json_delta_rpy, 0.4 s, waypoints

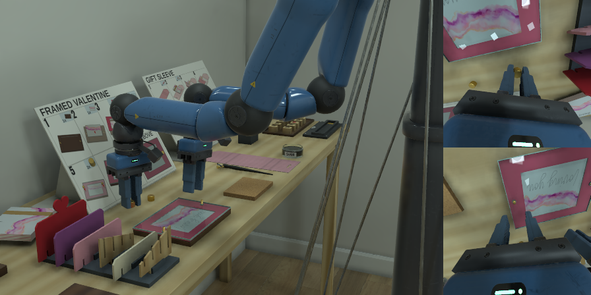R 436 -19 860, 2 16 -99, 12 98 16, 35. L 543 113 855, 0 0 -100, 50 87 0, 17. Base. Camera -93 1279 1371, 32 -91 -28, -94 -33 0

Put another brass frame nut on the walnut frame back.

{"right": {"position": {"x": 127.3, "y": -14.6, "z": -4.1}, "rotation": {"roll": -9.1, "pitch": 1.2, "yaw": -0.1}}, "left": {"position": {"x": 0.4, "y": 6.8, "z": -0.6}, "rotation": {"roll": 0.3, "pitch": 0.0, "yaw": 0.0}, "grip": 0.11}, "base": {"forward": 0.0, "left": 0.1, "turn_left": 0.0}}
